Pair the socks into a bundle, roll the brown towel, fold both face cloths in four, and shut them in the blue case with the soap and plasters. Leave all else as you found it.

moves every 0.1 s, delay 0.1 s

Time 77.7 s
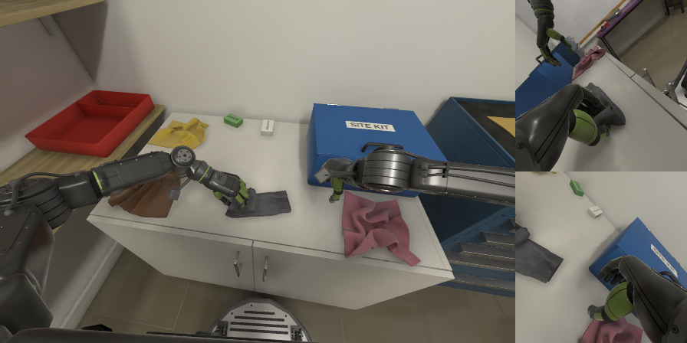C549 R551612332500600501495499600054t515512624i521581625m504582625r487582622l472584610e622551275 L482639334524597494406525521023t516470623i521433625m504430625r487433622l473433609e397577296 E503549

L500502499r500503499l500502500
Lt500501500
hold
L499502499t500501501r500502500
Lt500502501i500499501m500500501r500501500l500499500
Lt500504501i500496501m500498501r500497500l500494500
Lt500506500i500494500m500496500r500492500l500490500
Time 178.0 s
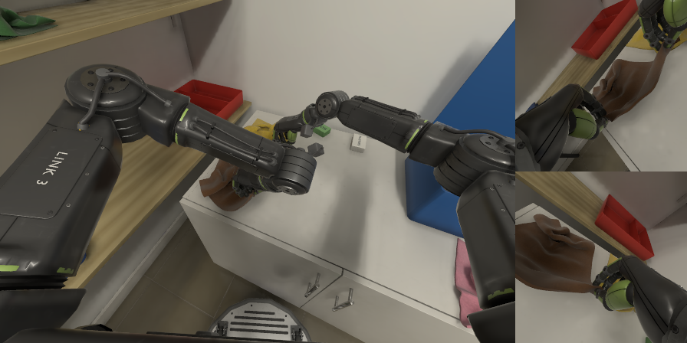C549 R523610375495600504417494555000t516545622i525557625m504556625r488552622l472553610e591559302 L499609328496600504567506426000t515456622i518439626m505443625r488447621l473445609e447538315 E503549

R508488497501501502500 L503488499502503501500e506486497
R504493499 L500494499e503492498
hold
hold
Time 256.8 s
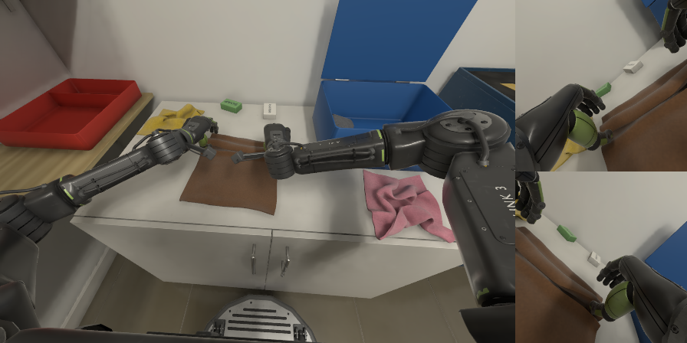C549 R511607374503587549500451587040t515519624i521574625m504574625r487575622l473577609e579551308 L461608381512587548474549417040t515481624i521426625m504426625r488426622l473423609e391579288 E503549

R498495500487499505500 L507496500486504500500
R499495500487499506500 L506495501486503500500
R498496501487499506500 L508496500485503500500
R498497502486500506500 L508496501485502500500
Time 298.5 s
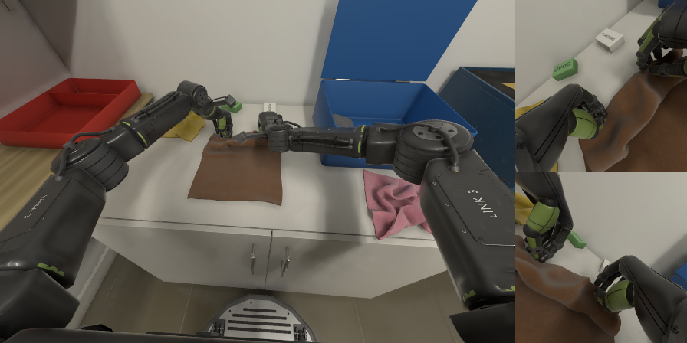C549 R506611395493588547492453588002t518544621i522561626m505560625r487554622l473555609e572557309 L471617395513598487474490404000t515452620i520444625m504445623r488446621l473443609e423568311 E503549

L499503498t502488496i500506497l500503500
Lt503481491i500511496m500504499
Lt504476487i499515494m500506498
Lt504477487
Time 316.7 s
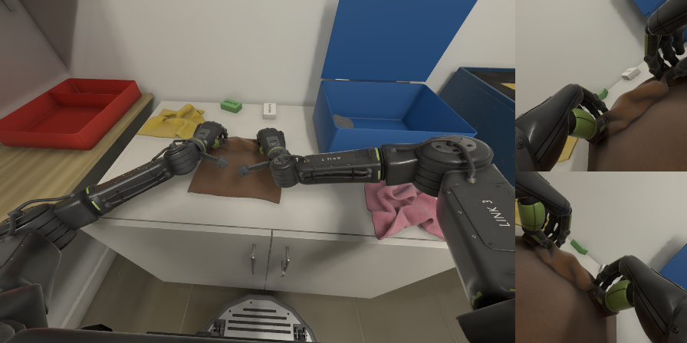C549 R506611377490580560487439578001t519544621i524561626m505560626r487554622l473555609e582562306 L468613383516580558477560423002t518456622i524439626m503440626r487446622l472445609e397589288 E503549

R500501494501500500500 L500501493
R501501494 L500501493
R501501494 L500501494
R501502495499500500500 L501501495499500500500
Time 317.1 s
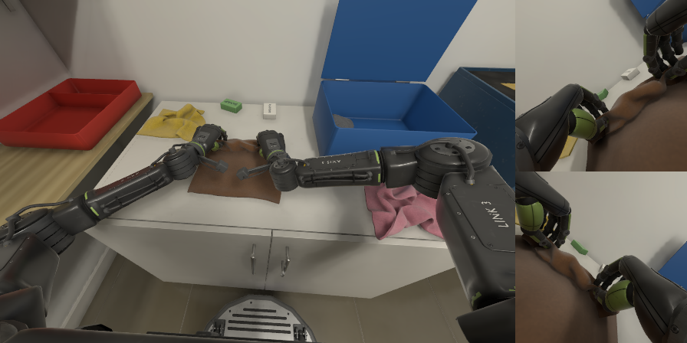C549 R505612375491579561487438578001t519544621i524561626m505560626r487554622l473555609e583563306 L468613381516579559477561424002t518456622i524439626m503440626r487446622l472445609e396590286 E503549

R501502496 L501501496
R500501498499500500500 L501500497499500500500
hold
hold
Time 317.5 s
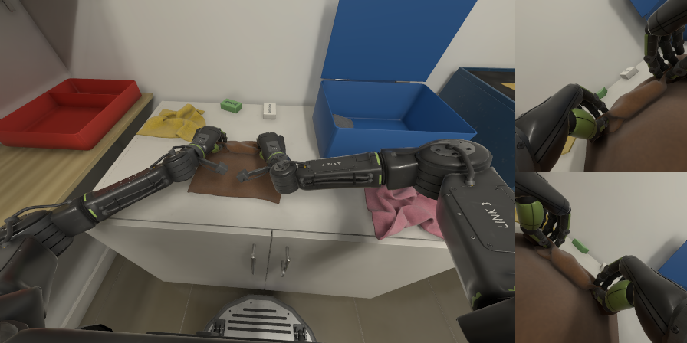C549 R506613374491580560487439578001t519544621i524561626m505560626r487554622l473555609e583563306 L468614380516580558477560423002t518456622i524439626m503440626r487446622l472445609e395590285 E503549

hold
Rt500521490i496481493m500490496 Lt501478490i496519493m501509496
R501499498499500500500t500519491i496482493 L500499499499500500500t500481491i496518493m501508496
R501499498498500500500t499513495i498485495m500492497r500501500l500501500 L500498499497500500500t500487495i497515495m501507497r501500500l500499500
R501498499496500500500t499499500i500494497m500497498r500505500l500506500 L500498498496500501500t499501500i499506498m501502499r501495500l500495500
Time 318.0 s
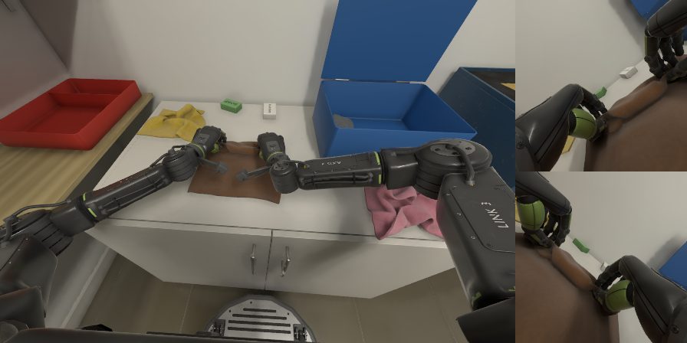C549 R505613374491580559487440579001t517544621i520561626m504560626r487554622l473555609e583563306 L468614380516581557478559422002t517456622i521439626m504440625r487446622l472445609e395590285 E503549

R501497499495500501500t498489503i500499499m500501499r500508500l500507500 L501498498495500501500t499510502i500501499m500499500r500493500l500493500
R501496498494500501500t498486503i500503499m500504499r500508500l499509500e501489501 L501497498494500500500t498513502i500498499m500497500r500492499l500493500
R501495498492500500500t498486502i500506500m499505500r500507500l500507500 L500496498492500500500t498513501i500496499m500495500r500493500l501493500
R500495498490500500500i500506500m500505500r500506500l500506500 L500496497491500501500i500495500r500495500l501494500
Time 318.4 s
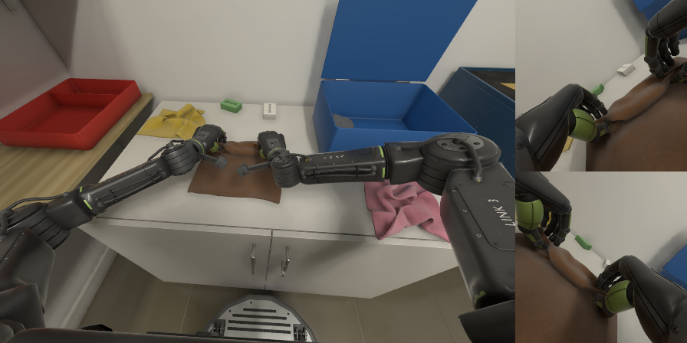C549 R505612373490585552487447584015t515533624i521562625m504563625r487562622l472564609e583560306 L468613379516585550477552418015t515467624i521438625m504438625r488438621l472437609e395587287 E503549

R501495498488501501500i500504500m500504500r500505500l500504500 L500495497489500501500t500505500i500495500m500496500r500495500l500495500
R501494498487501501500t500496500i500505501m500505500r500505500l500505500 L500495497486500501500t501504500i500495500m500495500r500494500l500494500
R501494498486500500500r500504500l500504500 L501495496485500501500
R501495497486500500500t501495500i500505500m500505500r500505500l500505500 L501496495485501501500t500504500i500496500m500495500r500495500l500495500
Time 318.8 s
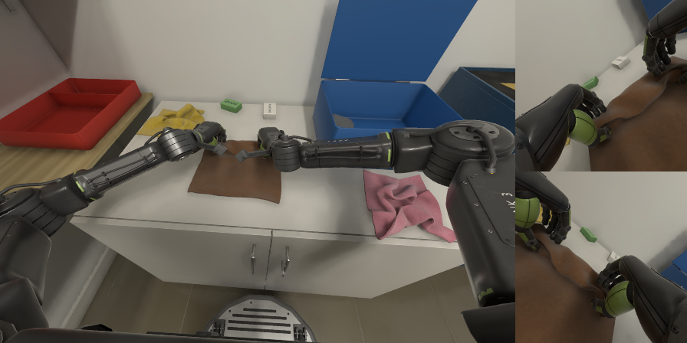C549 R505611372489593536488463592028t514525625i521568626m504569625r487569622l473571609e583555306 L468612377514593533477536410029t515475624i521431625m504432625r488431622l473429609e395580291 E503549

R501496496486500501500l500504500 L501497495486500501500t500504500i500496500m500496500r500496500l500496500e504484511
R501497496486500501500t500496500i500504500m500504500r500504500l500504500 L501498494486500501500t500505500i500495500m500495500r500495500l500495500
R501498495487500501500t500496500i500504500m500504500r500504500l500504500e496489501 L501498493487500501500t500505500i500496500m500496500r500496500l500495500
R501498495488500501500t500495500i500505500m500505500r500505500l500505500e496491501 L501499492488501501500t500505500i500496500m500495500r500496500l500495500
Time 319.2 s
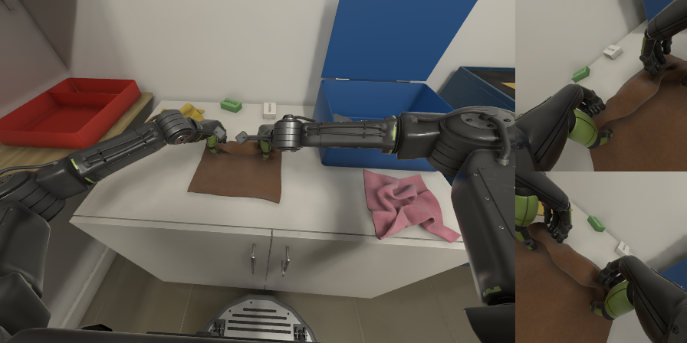C549 R505610370488598515488483598038t515520625i521573625m504574625r487574622l473576609e583549307 L468612374513598513476516404039t515480624i521426625m504426625r488425622l473424609e396574296 E503549

R500500496490500501500t500496500i500504500m500504500r500504500l500504500e496495501 L500501492490500501500t500504500i500497500r500497500
R500502496492500500500t500496500i500504500m500503500r500504500l500504500 L500503492492500501500t500504500i500497500m500497500r500497500l500497500
R501502496494500500500m500502500 L500502493494500500500m500498500
R501501497496500500500 L500502494496500500500t500501500i500499500
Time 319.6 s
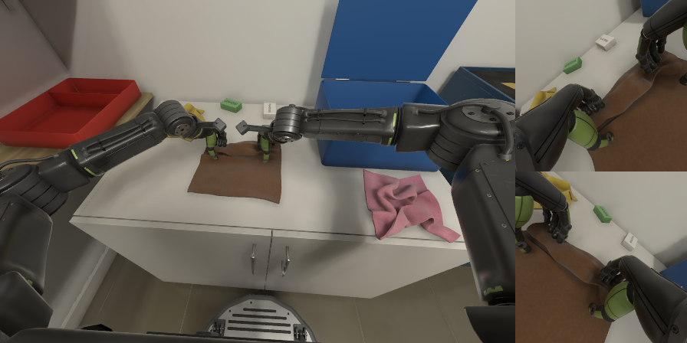C549 R505611368487599501488497599048t515515625i521578625m504579625r487579622l473581609e581546307 L468613371512599499476502403049t515485624i521421625m504421625r487421622l472419609e398571297 E503549

Lm500499500r500499500
hold
L501501499
Li499500500
Ri500499500m500499500r500499500l500499500 L501500499499500501500t500498500r500504500l500504500
R501494500500500499500 L501495500t500499500i500501500m500502500r500501500l500501500
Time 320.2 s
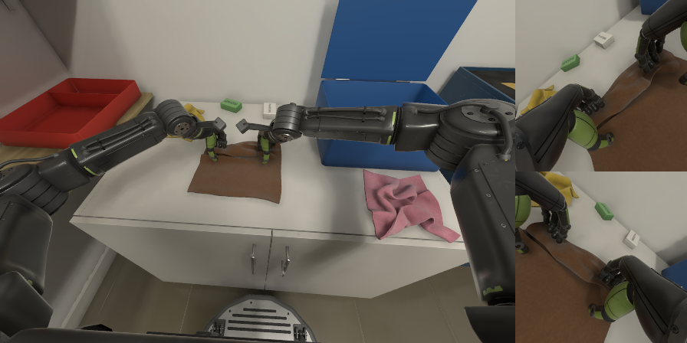C549 R505611367487599499488500599050t515515625i521579625m504580625r487580622l473582609e581546307 L468613370513599497476500403051t515485624i521420625m504420625r487420622l472418609e398571298 E503549

R501489502500499498500t500502500r500496500l500496500 L501491501499499502500i500501500m500501500r500504500l500503500
R501488506500498498500t500506500i500498500m500499500r500494500l500495500 L501489503498498502500t500495500i500503500m500501500r500504500l500503500
R502490511500498499500t500501500i500499500r500497500l500497500 L501490506498497502500t500498500i500503500m500503500r500501500l500501500
R503493518500498499500t500505499i500496500m500498500r500496500l500496500 L502492511497497501500t500494500i500503500m500502500r500503500l500503500
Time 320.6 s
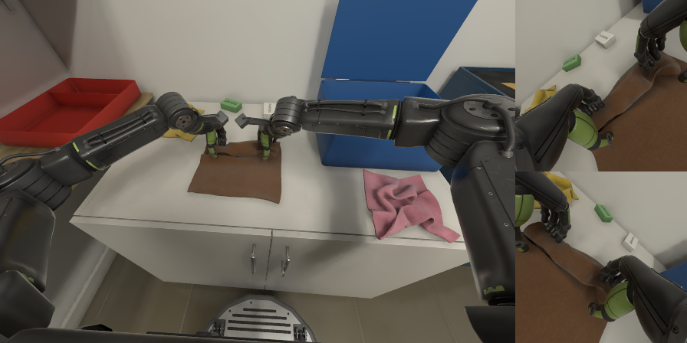C549 R505608369490599498486500599045t515518625i521578625m504578625r487575622l473577609e580545307 L468610371510599495478497402046t515482624i521422625m504421625r487424622l472423609e400570299 E503549

R503497522499498500500t500501500i500498500m500497500r500501500l500501500 L502495515496498501500t501500500i500502500m500503500r500499500l500499500
R503500524499498500500t500504500i500498500m500499500r500498500l500498500 L503498516496497500500t500496500i500502500m500501500r500504500l500503500
R504503522499499500500t500499500m500499500r500502500l500502500 L503502514497497500500t500502500i500501500m500501500r500499500l500499500
R502508514 L502507510498498500500l500499500
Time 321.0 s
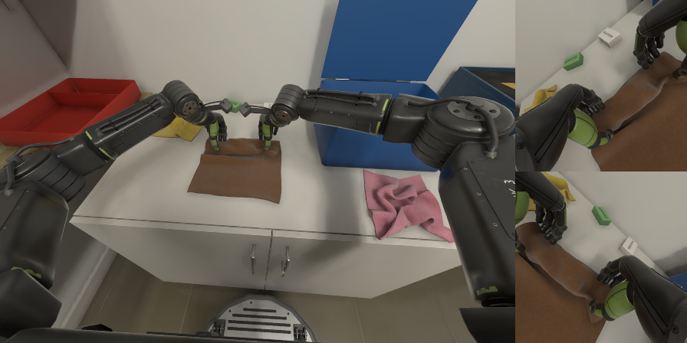C549 R506607379490599496483502599040t515520624i521575625m504576625r487574622l473576609e576546308 L469609377510599489482491402040t515480624i521425625m504424625r487426622l472424609e405568304 E503549

R502511506500500500500e493506502 L501510505499499500500
R501511501t500499500 L501511500
R501508500 L501508499
L501504499
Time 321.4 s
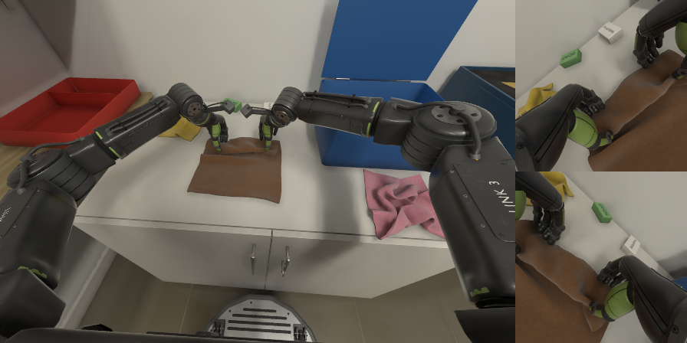C549 R507611382490599495483503598042t515519624i521575625m504576625r487576622l473578609e573549309 L469613379510599488484489402042t515482624i521425625m504424625r487424622l472422609e408569305 E503549

R501501499
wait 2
R501497499t500499500 L500496499
R501493499 L500493498501500500500i501500500r500499500
R501490499 L501490498
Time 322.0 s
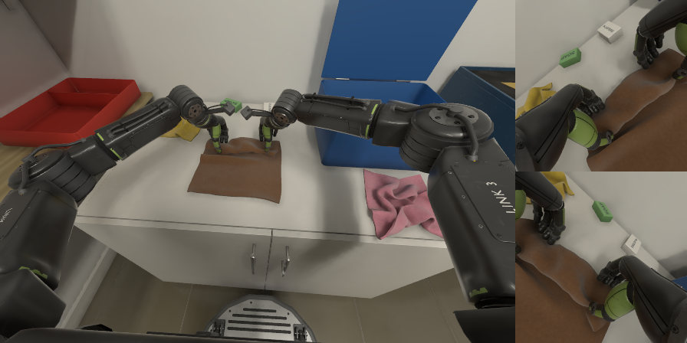C549 R507612382490599495483503598042t515518624i521575625m504576625r487576622l473578609e573549309 L469613380510599488484490402042t515482624i521425625m504424625r487424622l472422609e409570305 E503549

R500489499 L501489499501500500500l500499500
R500491502 L501489502
R501493505500501500500 L501492505t500501500i499499500m500499500
R501496508500502500500 L501495509
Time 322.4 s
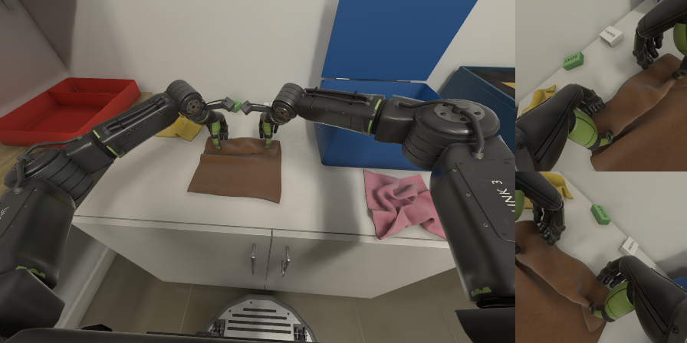C549 R507608382490599496483503598042t515518624i521575625m504576625r487576622l473578609e573548309 L469609380510599489484491402042t515482624i522425625m504424625r487424622l472422609e408568305 E503549

R501498510500502500500 L501498511e510496506
R501504508501503500500 L501503510e509497505
R501509505501503500500 L501508506499500501500
R501511501501502500500 L501510502
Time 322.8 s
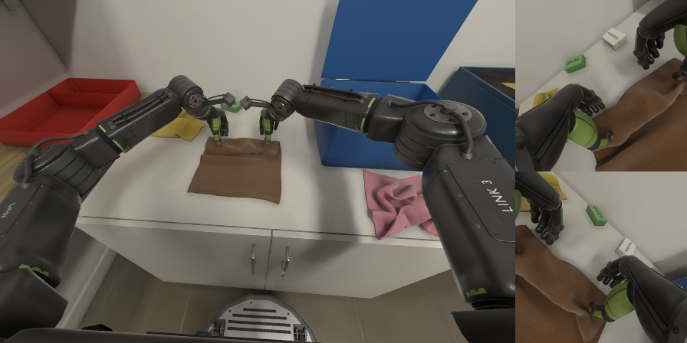C549 R507609386490599496486503599042t515518624i521575625m504576625r487576622l473578609e570549310 L469610384510599489484491402044t515483624i521424625m504423625r487424622l472422609e411567307 E503549

R501508500 L500508500
R501506498 L501506499
R500504498 L501504499
R501502499
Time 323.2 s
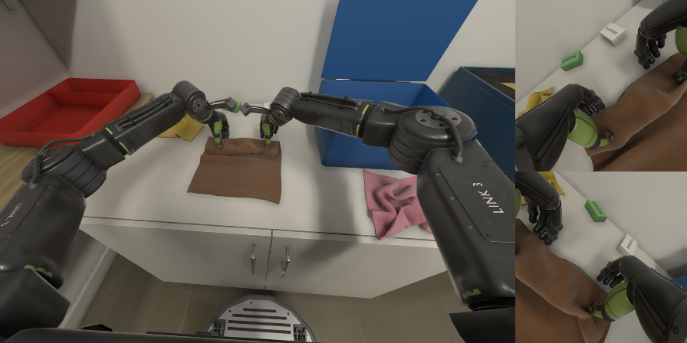C549 R507613387490599497488502599042t515518624i521575625m504576625r487576622l473578609e569551310 L469614385509599488484490402044t515483624i521424625m504423625r487424622l472422609e413569307 E503549

hold
hold
hold
R500500497501500500500 L500501499504500500500
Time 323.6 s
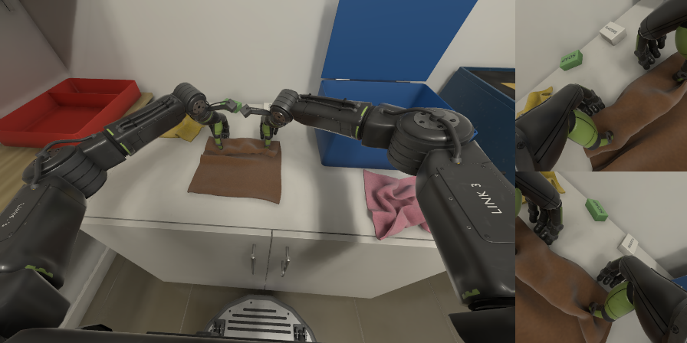C549 R507614387490599497488502599042t515518624i521575625m504576625r487576622l473578609e569552310 L469615385509599488484490402044t515483624i521424625m504423625r487424622l472422609e413569307 E503549

R500500496502500500500t500501500 L500503499508500500500
R500500496 L500503498506500500500
Rt500500501
hold
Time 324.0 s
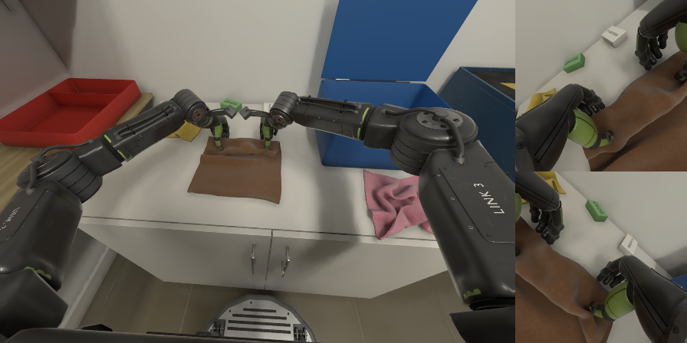C549 R507614386490600499488500599041t515519624i521575625m504576625r487576622l473578609e570552310 L469616385510599495483497401044t515483624i521424625m504423625r487424622l472422609e410571306 E503549

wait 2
Rt500498500
hold
R500501499 L501501499
R500502499
L501501499
Rt501498500 L501501499
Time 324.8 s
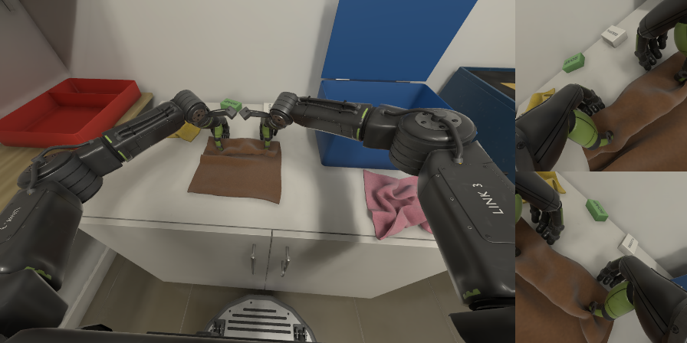C549 R507615386490600498488500599042t515519625i521575625m504576625r487576622l473578609e569552310 L469616386510599495484497401044t515482624i521424625m504423625r487424622l472422609e410571306 E503549

R500502499 L501502499
hold
R500502498t501498500 L501502499
Rt501503500i500498500m500499500r500494500l499494500 Lt501497500i500502500m500501500r500506500l500505500
Rt501509498i500495499m500498499 Lt501491499i500504500m500502500
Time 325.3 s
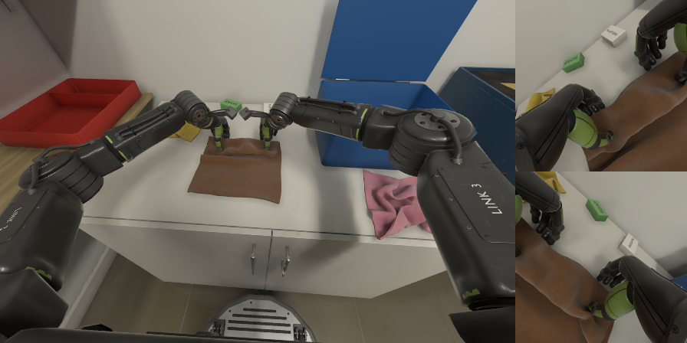C549 R507615387490599498488500599042t515518624i521575625m504576625r487576622l473578609e569552310 L469617386510599495484497401044t514483624i521424625m504423625r487424622l472422609e411571306 E503549

R500503499t501515497i500492499m500496499 L501503499t501496500i500502500m500501500
Rt501515497i500493499m500496499r500498500l500498500 Lt501491498i500504499m500503499r500502500l500503500
Rt501517496i500491498m500495499r500498500l500498500 L500502499t500499500i500501500m500501500r500502500l500503500
Rt501511498m500495500r500497500l500497500 Lt501492499i500504500m500502500
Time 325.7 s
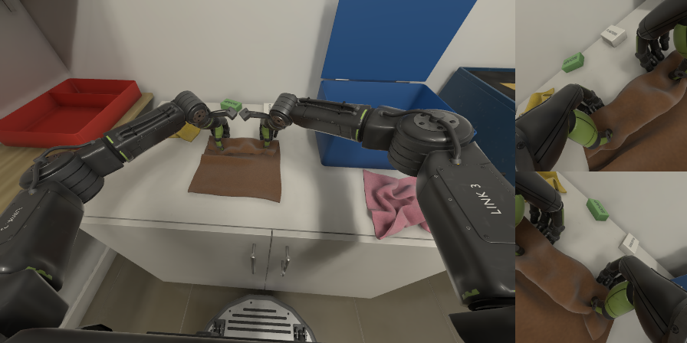C549 R507615387490599498488500599025t516530622i521568625m504572624r487570622l472572609e569553311 L469617386510599495483497401037t515478624i521427625m504425625r487430622l472427609e411571306 E503549

R501502499t500504500i500497500m500497500r500496500l500496500 Lt500500501i501500500m500500501
Rt499497502r500496500l500496500 L500503499t500493499i500504499m500503499r500502500l501501500
R501502499t499496502i500501501m500499501r500496500l500496500 Lt500503501i500498500m500502500r500497500l501496500
Rt499494502 Lm500501500r500496500
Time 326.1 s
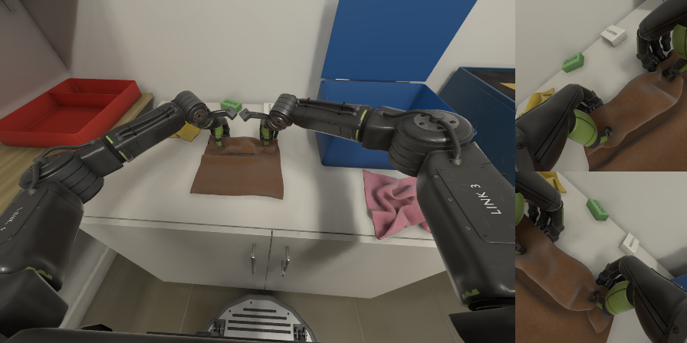C549 R507615387490599499488500599013t516538621i521563624m504568624r487566622l472568609e569553310 L469617386510599495483497401032t515476624i521430625m504427625r487431622l472429609e411571306 E503549

Rt499494502i500501501r500497500l500498500 Lt499505501l500497500
R501503499t499493502m500499500l500498500 Lt499505501
Rr500499500l500499500 Lt500499500i500501500r500505500l500505500
Rt499492502i500502500m500501500r500503500l500503500 Lt500493499i500503500m500502500
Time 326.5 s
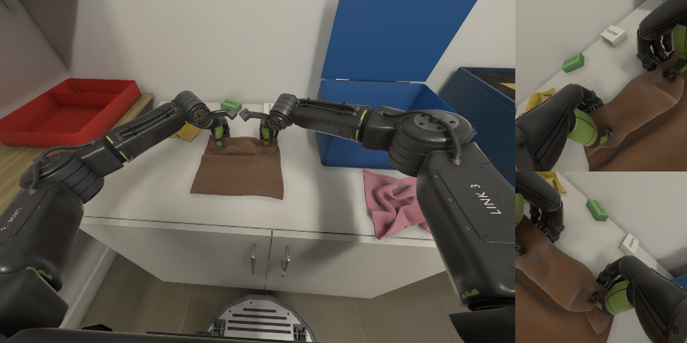C549 R507615387490599499488500599015t516536622i521564625m504567625r487562622l472564609e569553310 L469617386510599495484497401033t515476624i521428625m504428625r487428622l473426609e411571306 E503549

Rt499490502i500504500m500502500r500506500l500506500 Lt500498500i500501500m500501500l500504500
Rt499489502r500506500l500507500 Lt500492499i500503500m500502500r500502500l500502500
Rt499489502 Lt499500500i500501500r500502500l500502500
Rt498489502 Lt500496500i500503500
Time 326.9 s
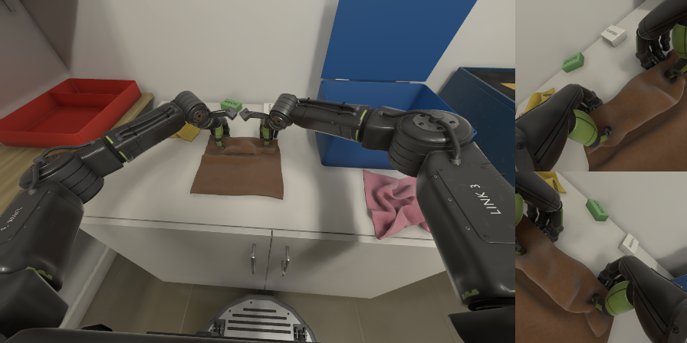C549 R507615387490599499488500599021t516532623i521568625m504569625r487568622l472569609e569553311 L469617386510599495483497401029t515474624i521430625m504429625r487433622l473431609e411572306 E503549

R500504498t499497501i500499500r500495500l500495500 Lt501490498i500505499m500503499r500502500l500502500
Rt500504500i500497500m500498500 Lt501484496i500508498m500505499
R501504498t501510498i500494499m500497499 Lt501487496r500502500l500502500
Rt501512497i500493498m500496499 Lt500494499i500503500r500502500l500503500
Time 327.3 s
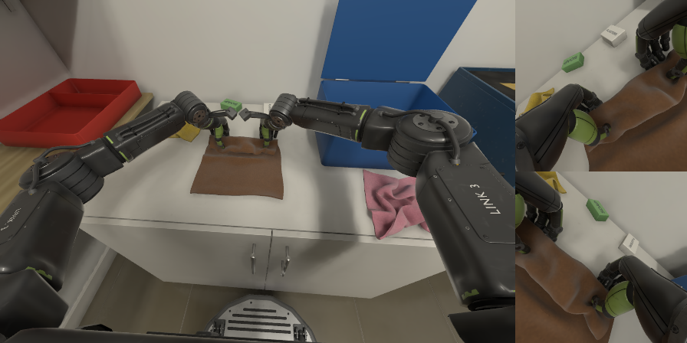C549 R507615387490599499488500599022t515531623i521567625m504568625r487565622l472567609e569553311 L469617386510599495483497401018t516467623i521436624m504432625r487435622l473433609e411572306 E503549

R501503500t502516495i499491498m500495499r500499500l500498500 Lt500495499i500503499m500503499r500503500
Rt501512496 Li500503500
Rt500508498i500495499r500498500l500498500 L500503499t500497500m500502500r500502500l500502500
R501502499t500505499i500496499m500498500r500497500l500498500 Lt500499500i500502500
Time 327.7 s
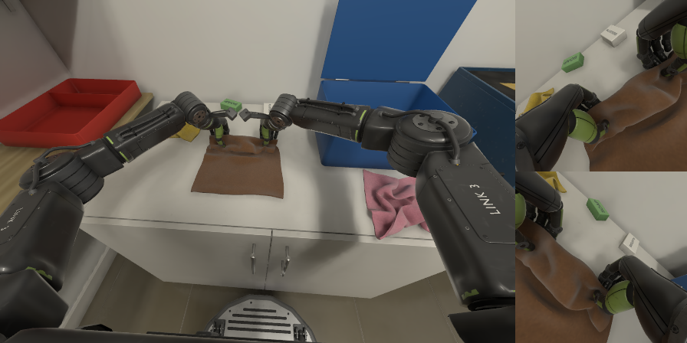C549 R507616387490599499488500599008t517540621i520562624m504564624r487563622l472565609e569553311 L469617386510599495483497401010t516462622i521438624m504436624r488438622l472436609e411572306 E503549

Rt500506499i500495499m500498500l500498500 Lt500494498i500505499m500503500r500502500l500502500
R501503499m500497500r500498499l500498500 Lt500493498
Rt501513495i500490497m500495499r500498499l500498500 Lt501486495i500509497m500505498r500502500l500501500
Rt501514495l500498500 Lt502483494i499510497m500505499l500501500
Rt502521490i499486495m500493497r500498500 Lt503478490i499514495m500507498r500502500l500502500
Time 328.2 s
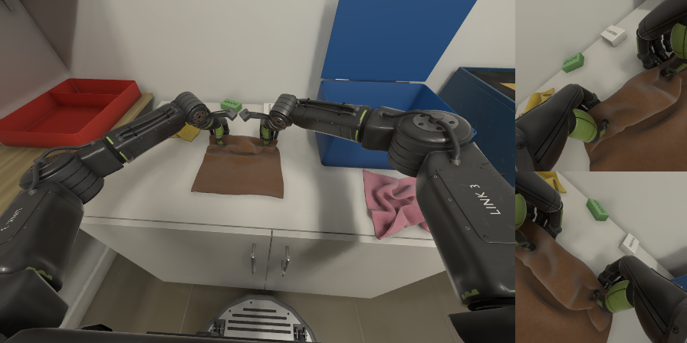C549 R507616387490599499488500599006t517541622i521562625m504562625r487560621l472562609e569553311 L469617386510599496483497401007t516460622i521440624m504438624r487440622l472438609e411572306 E503549

Rt502521490i499485495l500499500 Lt503477489i499515495m501507498
Rt502523488i499483494m501492497l500499500 L500504499t503476488i499516494m501508497r500502500l500502500
Rt502524488r501499500l500499500 Lr500502500l500502500
Rm501492497r501498500l500499500 L500503499t503476488i499517494m500508497r500502500
Ri500482494l500499500 Lr500502500
Rt503524488m500491497r500498500l500499500 Lt503475487l500501500
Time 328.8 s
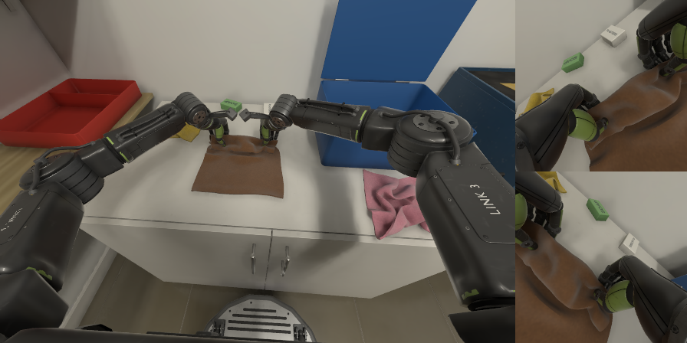C549 R507616387490599499488500599004t517543621i520561625m504561624r488558622l473560609e569553311 L469617386510599496483498401002t516458621i520440625m504441624r487443622l472442609e411572306 E503549

Ri500482493l500499500 L500504499i500518493m500508497r500502499l500502500
R501504499500500500500t502525487i500481493m500491497r500498500l500498500
Rt502526487
Rm501490496 Lt503474487m501508497r500501500
R500503499
Rr500498500l500499500 Li498518493r500502500l500501500
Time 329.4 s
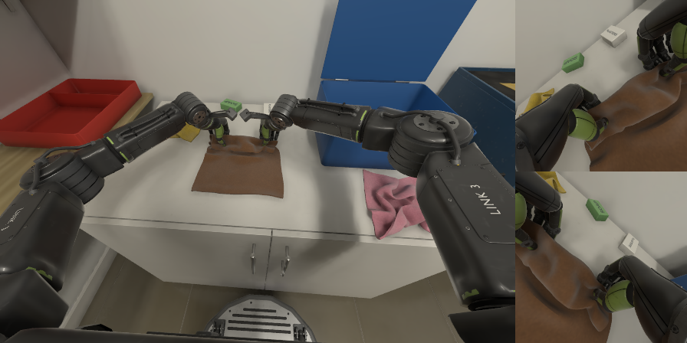C549 R507615387490599499488500599003t518543622i522561626m504560625r488556622l473557609e569553311 L469617386510599496483498401001t516457622i522441625m504442624r487445622l472444609e411572306 E503549

Li498519493
Ri497480492
Rt502527486 Lt503473486m500509496
hold
Ri500480492 Lr500501500l500501500
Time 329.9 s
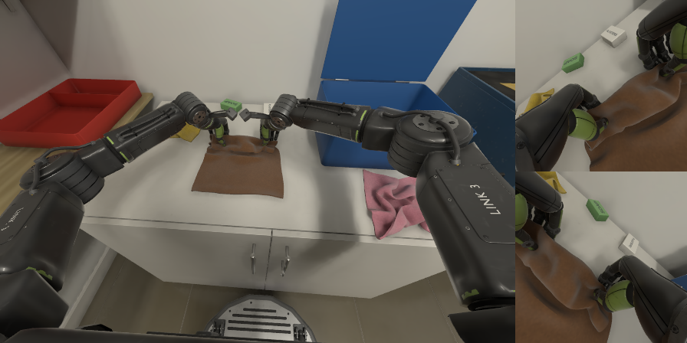C549 R507615387490599499488500599003t517543622i519561626m504560625r488555622l473556609e569553311 L470617386510599496483498401001t516458622i520441625m503443624r487446622l472445609e411572306 E503549

Li500520492
Lr500501500
L500503499500499500500
R501501500501500500500 L500501501502500500500t503473486r500502500
R501498501503500499500 L500498503504501500500
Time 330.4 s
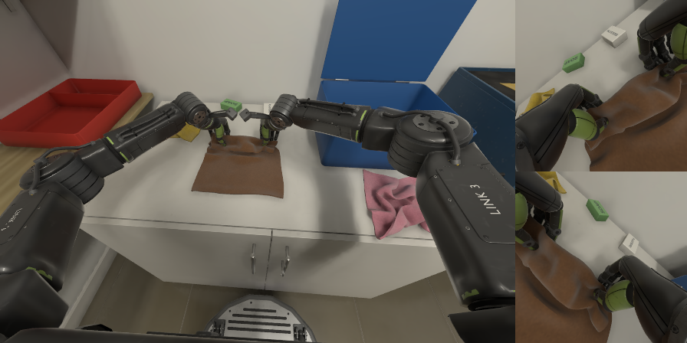C549 R507615387490599499488500599003t517543622i520561626m504560625r488555622l473556609e569553311 L469617386510599497484498401000t517457622i525442625m503443624r487446622l472445609e411572306 E503549

R501494504505500499500 L500494506507501500500
R501491506507500499500m500490496 L500492509509501500500
R502491507510500500500t502526486 L500491512511502500500m501509497
R501491507513499500500 L501491514513503500500
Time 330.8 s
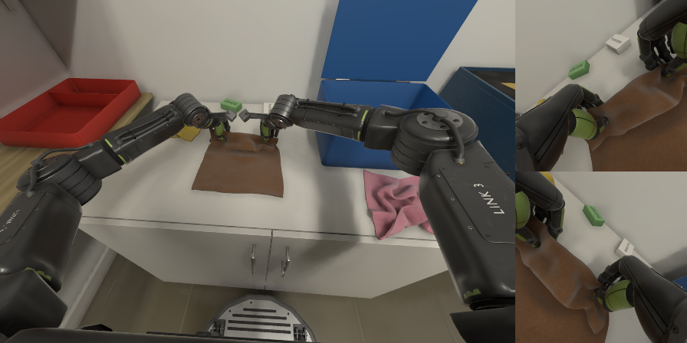C549 R507613389491599507488492599002t517543622i520562626m503560625r488554622l473556609e570552310 L469615390510599507482509402000t517456622i525442625m503443624r487448622l472445609e410572305 E503549

R501492507514500499500i500479492 L501492513514502500500l500501500
R501494507514500499500 L501493512514502500500t503473486m501509496
R500496506514500500500t502526486l500499500e503504500 L501494510514502499500
R500496505513500500500m501489495 L501495509514501499500
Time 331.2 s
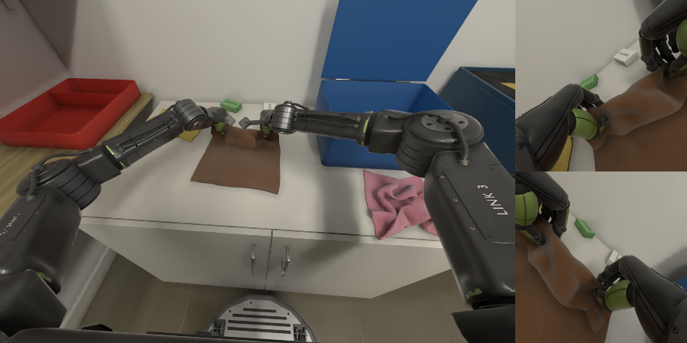C549 R508611393492596527488472595002t518544622i522562626m503560625r488554622l473556609e572552309 L469612396510596526479528406000t517456622i525442626m504443625r487448622l472446609e409574304 E503549

R500495504513500499500r500499500 L500496507514501499500i495520492r500501500
R501496503514499499500 L500496505514501499500
R501498501514499500500 L500497503514501499500t502473486l501501500
R500498500513500500500i498478491 L501498501513500499500i492519492m501510496
